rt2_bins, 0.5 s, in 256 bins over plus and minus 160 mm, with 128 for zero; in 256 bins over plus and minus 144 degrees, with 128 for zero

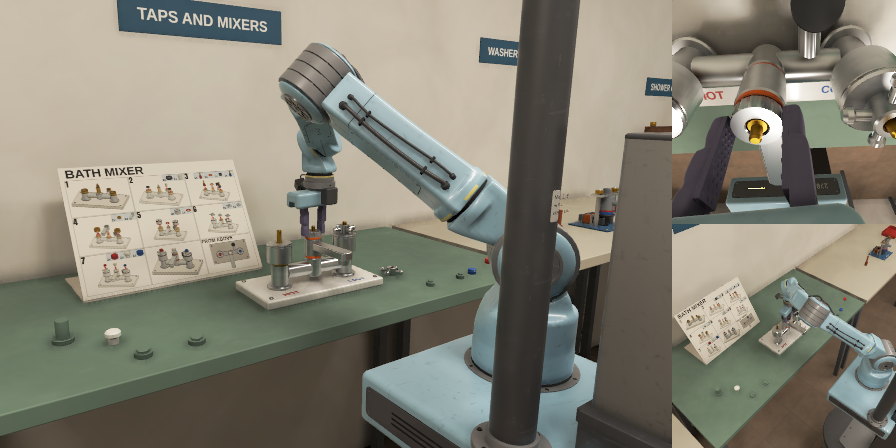R 579 25 139, 1 0 -100, 14 -99 0, 36. Base. Camera -381 664 397, 80 -57 -21, -58 -82 1

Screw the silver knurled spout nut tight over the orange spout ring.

0 120 130 128 128 128 96 252 128 128 128
